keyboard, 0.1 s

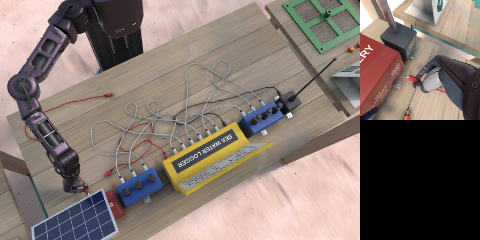R -297 1178 107, 52 84 -13, -79 42 -45, 4, tips 13 26 104, 13 48 106, 6 38 53, -8 35 47, -18 35 43. Base. Camera 1231, 5 95 31, 100 -6 0

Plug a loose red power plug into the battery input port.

> f1 s1 x4
